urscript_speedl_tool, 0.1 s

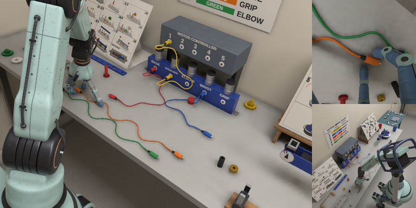R -241 715 918, -12 99 11, -76 -16 63, 97, tips 0 -118 122, 23 13 147, -23 13 146. Base. Camera 729, 5 64 77, 100 -8 0

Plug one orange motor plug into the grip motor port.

speedl(in_tool([0.000, 0.000, 0.000, 0.00, 0.00, 0.00]), a=5)
rq_move(93)
set_thumb([0.000, 0.000, 0.000])
set_index([-0.071, -0.040, 0.011])
set_middle([0.071, -0.040, 0.010])
set_base([0.000, 0.000, 0.00])
